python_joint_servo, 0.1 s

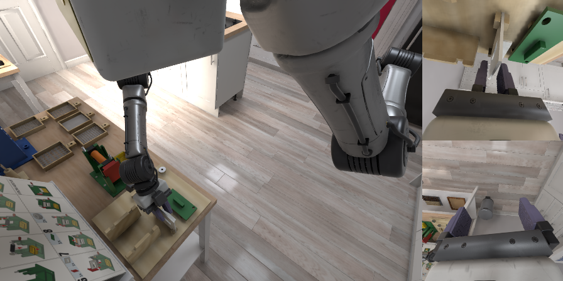R joints 34 20 -29 76 -145 96 -10, 575 -235 314, 3 7 -100, 52 -85 -4, 94. L joints 2 11 -113 82 -24 -50 -128, -56 -73 81, 11 -46 -88, 96 29 -3, 22. Torso joints 692. Base. Camera -111 -393 721, 41 56 -72, 82 -57 3
right.servo_j([0.591, 0.355, -0.505, 1.335, -2.530, 1.678, -0.167])
right.gripper.move(0.094)
left.servo_j([0.044, 0.197, -1.972, 1.436, -0.417, -0.867, -2.241])
left.gripper.move(0.022)
torso.move(0.692)
base.move(0.000, 0.000, 0.000)

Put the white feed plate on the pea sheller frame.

left.servo_j([0.041, 0.188, -1.970, 1.414, -0.418, -0.855, -2.237])
